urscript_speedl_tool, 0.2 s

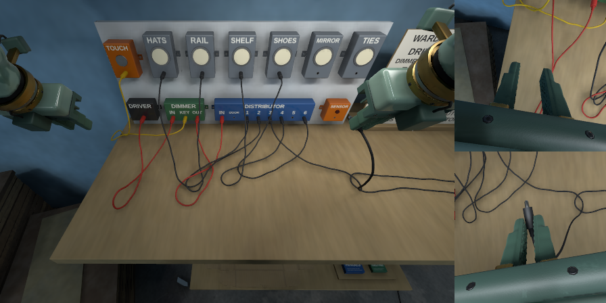R 237 219 290, -5 86 50, 100 2 7, 10. L -319 266 349, -1 85 52, 100 1 0, 27. Base. Head 0 45. Camera 469, 0 71 71, 100 0 0

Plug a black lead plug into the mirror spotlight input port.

speedl(in_tool([0.014, 0.003, -0.025, -0.13, 0.02, 0.24]), a=5) # right
rq_move(254) # right
speedl(in_tool([0.000, 0.000, 0.000, 0.00, 0.00, 0.00]), a=5) # left
rq_move(194) # left
set_base([0.000, 0.000, 0.00])
set_head([0.00, 0.00])
